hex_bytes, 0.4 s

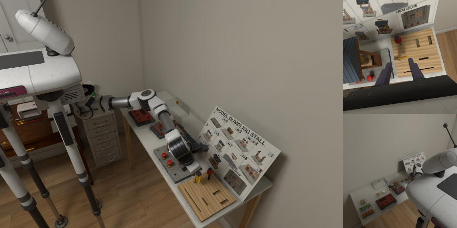R 118 712 603, 37 88 29, 50 8 -86, 45. Base. Camera 862, 1 56 83, 100 -1 0

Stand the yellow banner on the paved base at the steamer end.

7FB81A99D80080080073C800800800
